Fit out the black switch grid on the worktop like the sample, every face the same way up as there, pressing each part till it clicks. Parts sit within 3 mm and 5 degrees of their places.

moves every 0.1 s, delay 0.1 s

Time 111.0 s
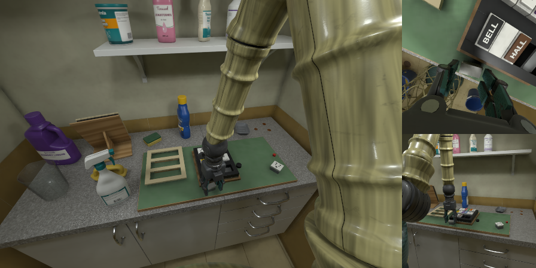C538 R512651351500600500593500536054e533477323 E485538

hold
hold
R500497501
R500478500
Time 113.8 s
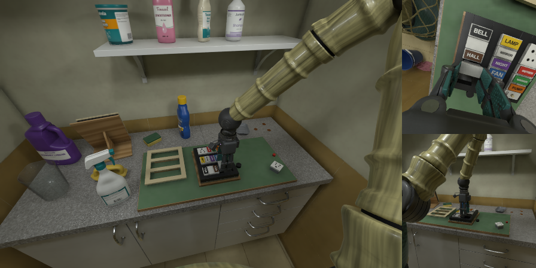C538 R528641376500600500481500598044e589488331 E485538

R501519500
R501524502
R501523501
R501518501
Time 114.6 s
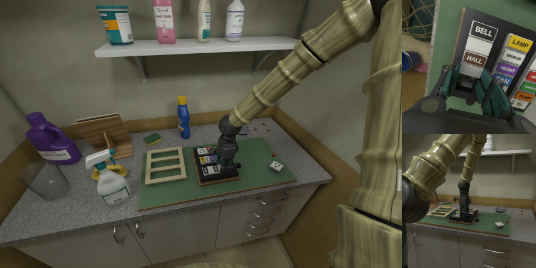C538 R527647376498600500481499598044e586492336 E485538

R502501501
R500500501
R499499500
R501497500500501499500
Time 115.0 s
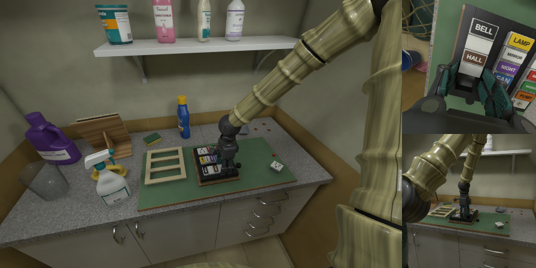C538 R528647376499600500481500598054e586492335 E485538

R511485501500505499500
R523475502500511500500
R540481503500518500500
R554494505499523500500
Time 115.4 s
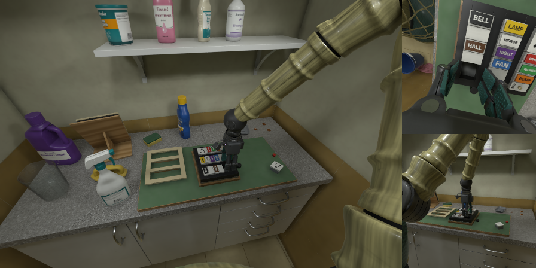C538 R535640377500600500493500600054e591488330 E485538

R560503508499525500500e530500482
R561504508500526499500e527501483
R561503507500526499500
R560503506500526499500
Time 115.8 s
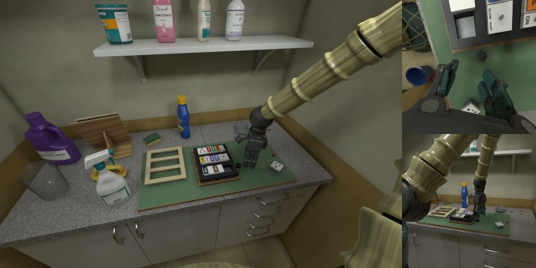C538 R564641380499600500535500594054e607488319 E485538

R560504507500526499500
R558504508500525499500
R550503506499521499500e516504491
R539502504500516499500e512503493
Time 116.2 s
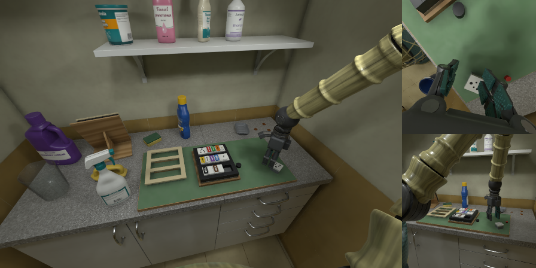C538 R587642382499600500563501578054e614488314 E485538

R521501502500509499500e504501497
Re499499501
hold
hold
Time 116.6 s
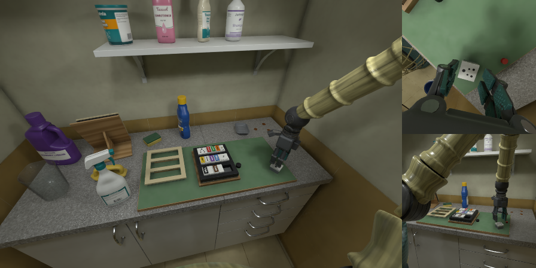C538 R595642383499600500571501570054e618490312 E485538

hold
hold
hold
R499499499
R499499499
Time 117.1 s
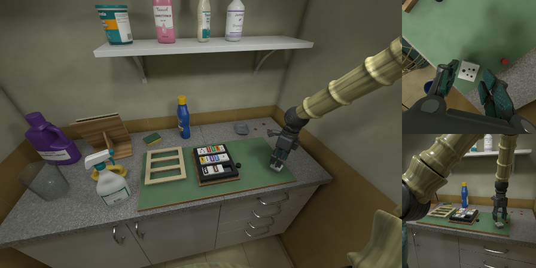C538 R594642383500600500571500570054e617490313 E485538

hold
hold
R500515500
R501527499
R501522499
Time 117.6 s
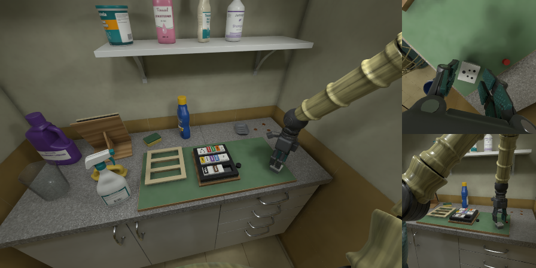C538 R595647383500600500571500570054e617491315 E485538

R500508500500500500480
hold
hold
hold
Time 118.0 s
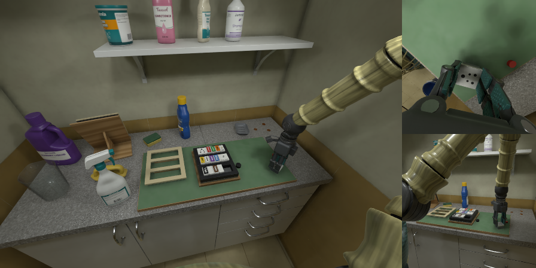C538 R595650382500600500571500570044e616493319 E485538

R500497500
R500478500
R497458499500504500500e502480471
R484455497500522499500e481471478
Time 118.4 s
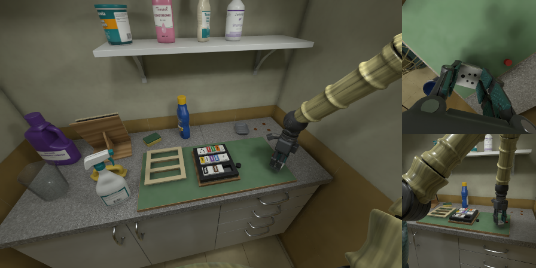C538 R595644382500600500572500570044e616491315 E485538

R470467496499540499500e454467494
R457484497499548499500
R450497496499549500500
R449501494499549500500
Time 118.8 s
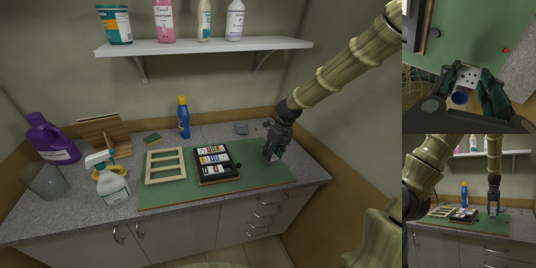C538 R581633381501600500598499518044e599478312 E485538

R450501493499550500500
R448502494500550500500
R447502495500549500500
R447502494499549500500
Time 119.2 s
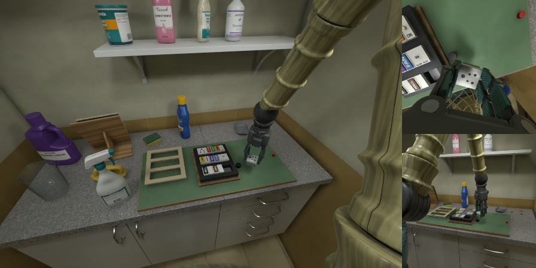C538 R558634379501600500585500447044e565472318 E485538

R449502494499549500500e436501498
R454502495500545500500e443503495
R462501496500537501500e451503494
R477500498500521501500e472502496
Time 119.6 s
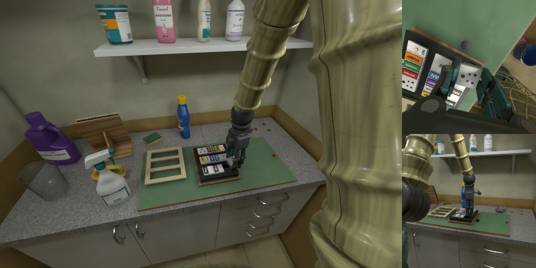C538 R538635377501600500531500405044e536472318 E485538

R492500500500507501500
hold
hold
hold
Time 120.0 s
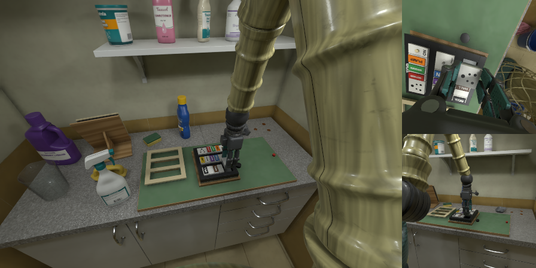C538 R534635377499600500519500402044e529473317 E485538

hold
R499499500
hold
hold
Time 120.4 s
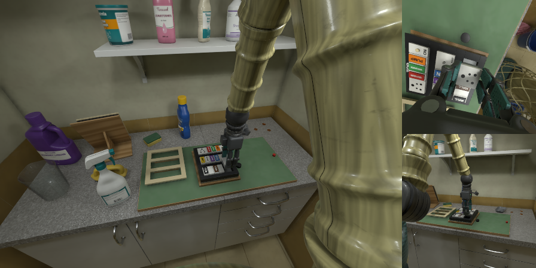C538 R534635377500600500519500402044e529473317 E485538

R499499499
hold
hold
R501509501
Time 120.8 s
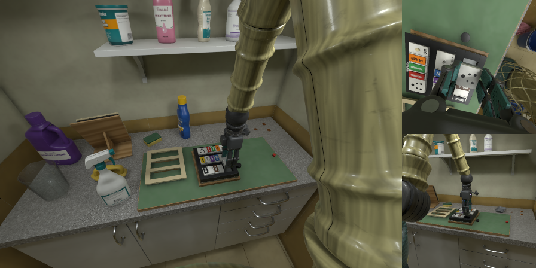C538 R533635377500600500519500402044e529473317 E485538

R502517501
R501517501
R500512500
R500513499
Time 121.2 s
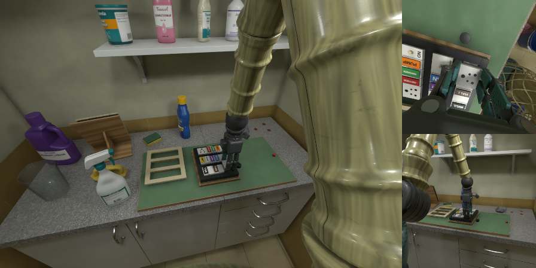C538 R534641377500600500519500402044e529476321 E485538

R499517500
R499521500
R499521500
R499516500
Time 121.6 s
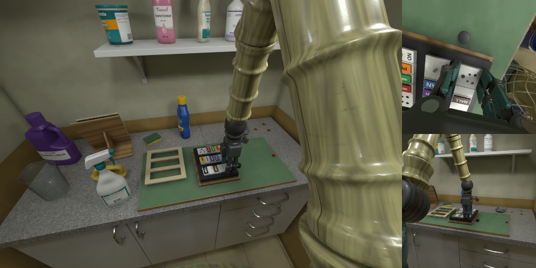C538 R534647377500600500519500402044e529480327 E485538

hold
hold
R500508501
R499501501500500501510
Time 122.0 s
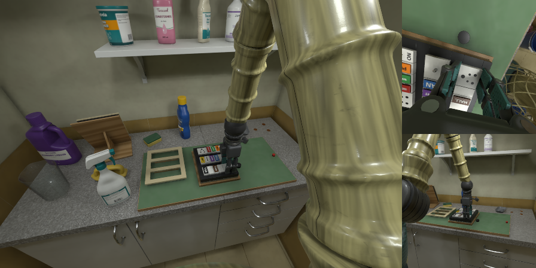C538 R534647378500600500519500402044e529480328 E485538

R499499501
R500498500
hold
R498497499500500500540
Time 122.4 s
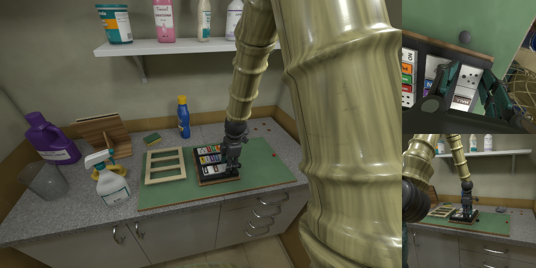C538 R534646377500600500519500402054e530480326 E485538

R489486501500500500540
R477476504500500500533
R459482506
R445494509
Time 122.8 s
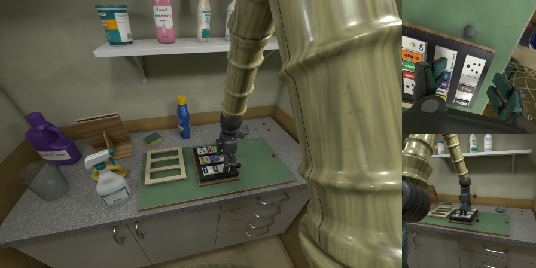C538 R527640378500600500519500402096e525477322 E485538

R440501510
R440502509500500500500
R440502508e463512494
R440502508e475512499
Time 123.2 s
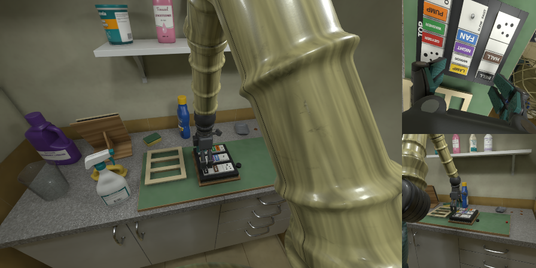C538 R501640382500600500519499402098e507480317 E485538

R440503509e487511505
R440503510e494511510
R441502510e495512512
R443501509501500500500e494513512
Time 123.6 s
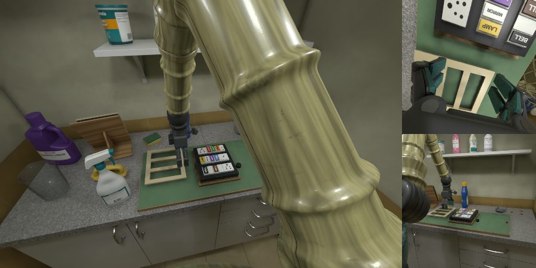C538 R475641387500600499519499402098e498486318 E485538

R451502507e493513511
R463501506e495511509
R480501504e499506506
R494500501
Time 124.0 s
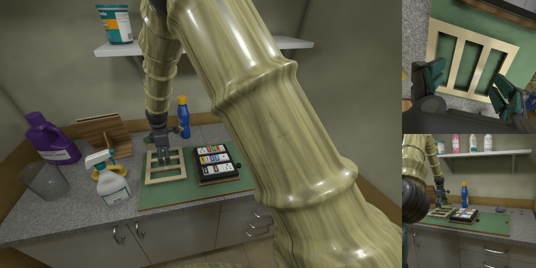C538 R456642390501600500519500402098e494492323 E485538

hold
hold
hold
hold
R501500500
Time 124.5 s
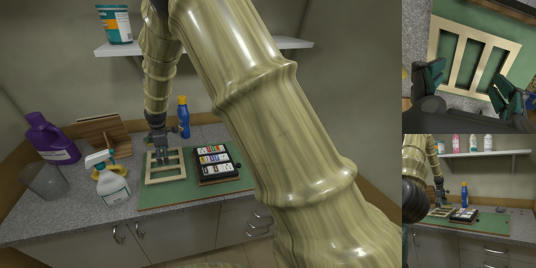C538 R456642390500600500519500402098e495491323 E485538

hold
R501500500
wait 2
R500500500
R500513501
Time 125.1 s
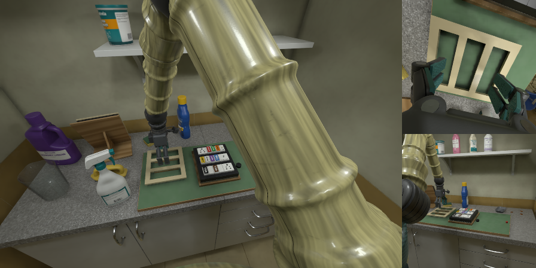C538 R456642390500600500519500402098e495491323 E485538

R500537502
R500542502
R500524501
R500505499500500500477
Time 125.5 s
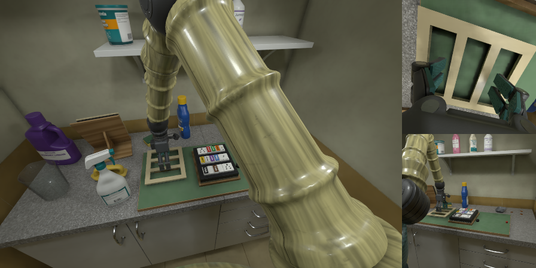C538 R456654391500600500519500402098e492499329 E485538

hold
hold
hold
R500488501
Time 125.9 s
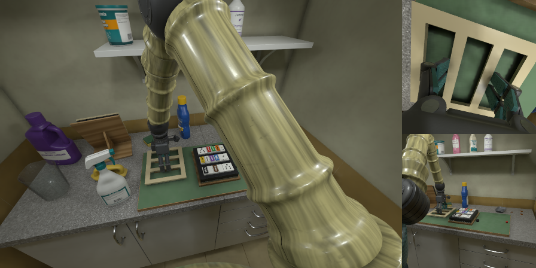C538 R456655391500600500519500402085e491500330 E485538

R500468500
R513459500
R537468499e533473493
R555483501
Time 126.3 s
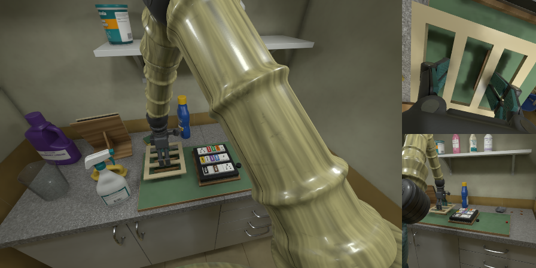C538 R458645391500600500519500402085e495493325 E485538

R563495502
R564500501500500500500
R563501500
R563500500e541491508
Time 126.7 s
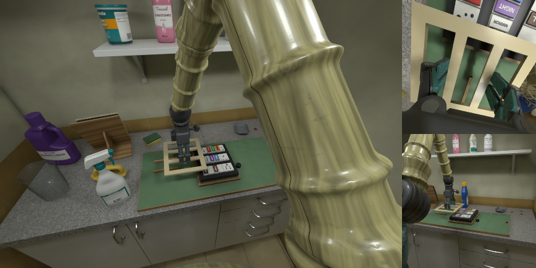C538 R484640391499600500519500402085e513485326 E485538

R564501501
R558502501
R545504500
R528504500
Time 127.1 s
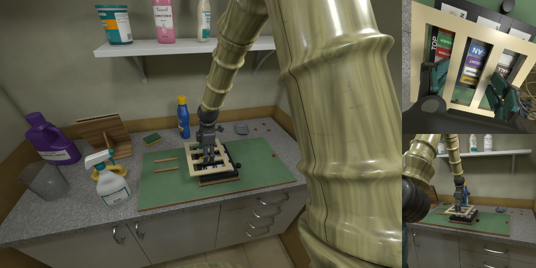C538 R510641391499600500519500402085e531482329 E485538

R512502500
hold
hold
hold
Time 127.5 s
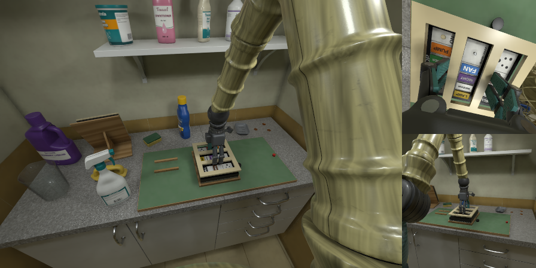C538 R518642391500600500519500402085e535482330 E485538

hold
R500503501
R501506501
R501507500
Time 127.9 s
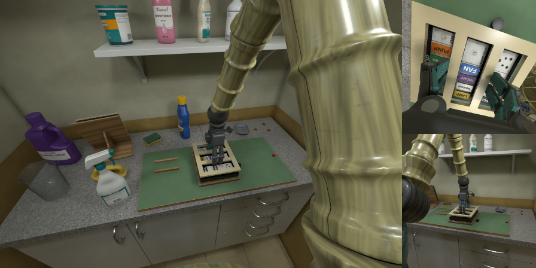C538 R518643391500600500519500402085e535482331 E485538

R500505500
hold
hold
hold
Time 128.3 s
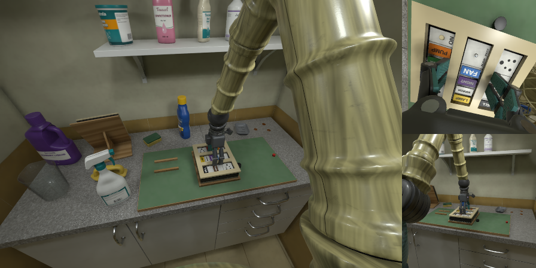C538 R519645391500600500519500402085e534483332 E485538

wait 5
R500500499
hold
hold
hold
hold
R499499500
hold
hold
hold
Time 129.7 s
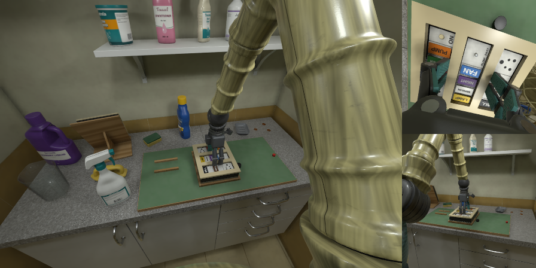C538 R518645391500600500519500402085e534483332 E485538

R500500500500500500510
R500500500500500500507
hold
hold
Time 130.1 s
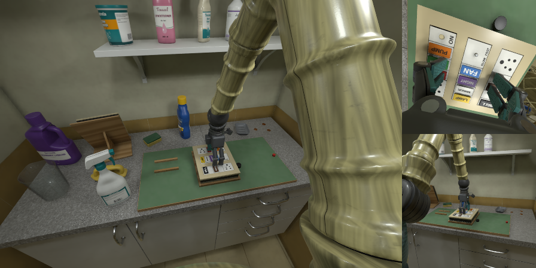C538 R518645391500600500519500402093e534484332 E485538

R500496499
R500489499
R500487500500500500488
R500492500
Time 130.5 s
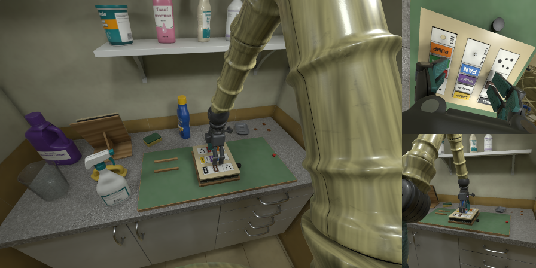C538 R519642391500600500519500402089e535482331 E485538

R499498500500500500471
hold
R500501500
hold
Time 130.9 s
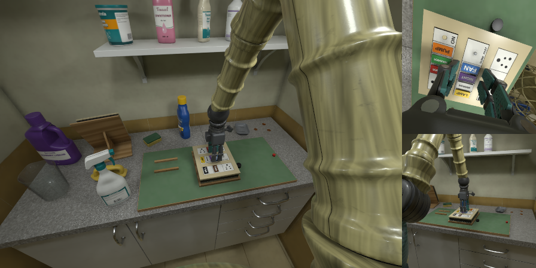C538 R518641391500600500519500402053e535481329 E485538

hold
hold
R499505500
R498510499
R498514500
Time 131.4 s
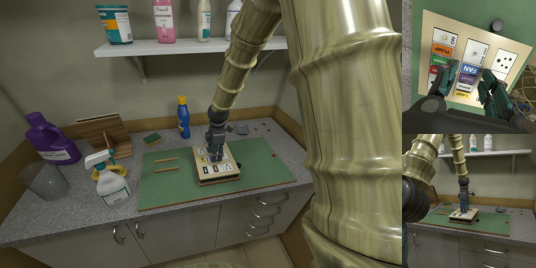C538 R519642391500600500519500402053e535482330 E485538

R499515500e501510510
R500514499
R501518499
R501519499
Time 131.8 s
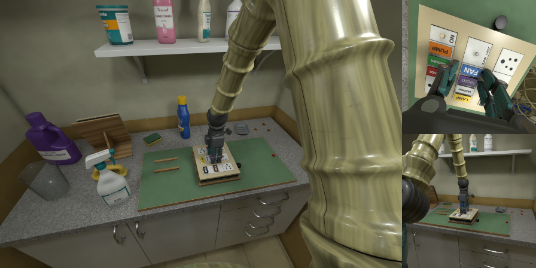C538 R518645392501600501519501402053e534484333 E485538

hold
hold
R501508499499500501505
R502497500499500501490
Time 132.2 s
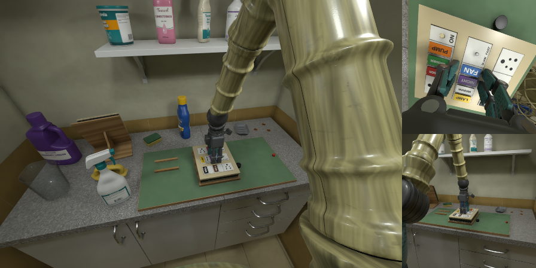C538 R518645392501600501519501402054e534484334 E485538

R512483502499500500471
R525473504
R541480507500499501500
R554493511e544498503
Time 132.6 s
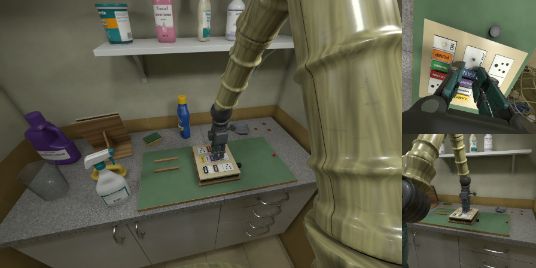C538 R524639392501600500519500402029e539480328 E485538

R560501514500499500500e545502506
R560502513e543504505
R559501511500499499500
R560501511500498500500
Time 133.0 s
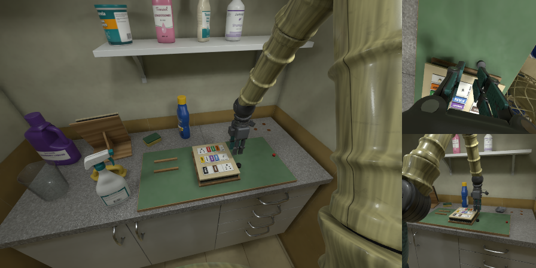C538 R548638397499600500521500402029e558480329 E485538

R560501512
R561502512500499499500
R560501513e538510500
R559501512501499499500
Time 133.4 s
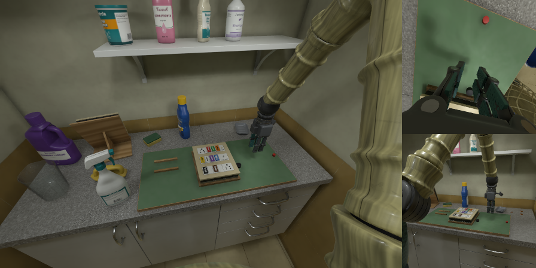C538 R575638401499600500523500403029e576484330 E485538

R559502512
R555505512500499500500
R538515508
R519523504500499499500
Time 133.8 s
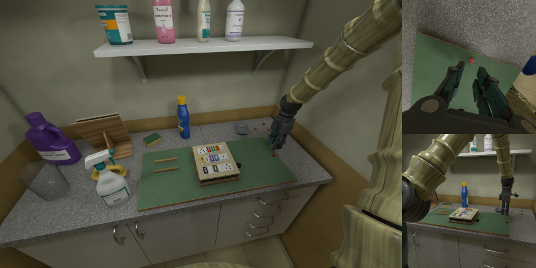C538 R600639406499600500524500403029e594490330 E485538

R506517501
hold
hold
R499499499
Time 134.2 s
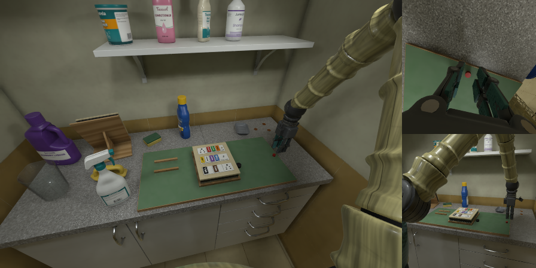C538 R606646407500600499525500403029e597494333 E485538

hold
hold
R498500500
hold
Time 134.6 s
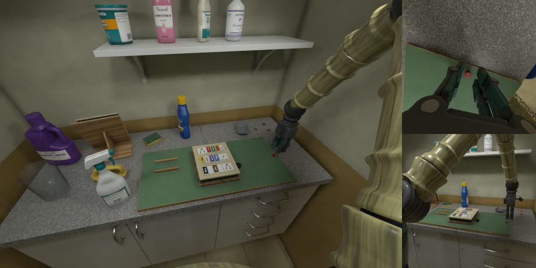C538 R606646407500600500525500403029e597494333 E485538

hold
hold
hold
R500517499e505511507
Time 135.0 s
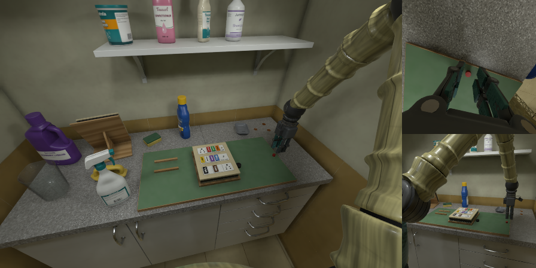C538 R605646407500600500525500403029e597494333 E485538

R501532499
R501527500
R500510501501500500478
hold
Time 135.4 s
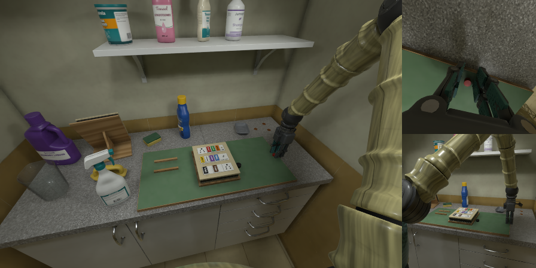C538 R606656407500600499525499403029e598500337 E485538

hold
hold
R500498500
R500479500
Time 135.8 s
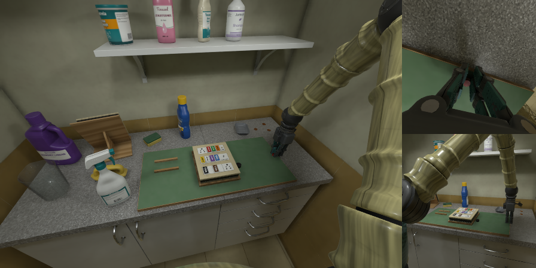C538 R606655407500600500525500403015e598500337 E485538

R496459499
R480454499
R462465500499501500500e476477489
R448481503e467485499
